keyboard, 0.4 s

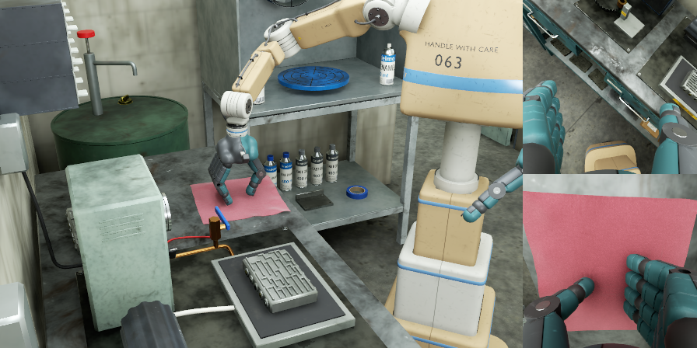R -88 809 1565, -3 100 -1, -97 -3 -25, 49, tips 0 -39 180, 43 36 184, 14 36 184, -14 36 184, -43 36 184. L 480 589 948, -41 82 -40, -87 -21 45, 156, tips 0 97 180, 43 -93 183, 14 -93 183, -14 -93 183, -43 -93 183. Camera 837, -1 44 90, 100 2 0

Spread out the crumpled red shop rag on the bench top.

R> a1 x27 thumb 0 16 -5 index 0 -8 -2 middle 0 -8 -2 ring 0 -8 -2 little 0 -8 -2 L> a1
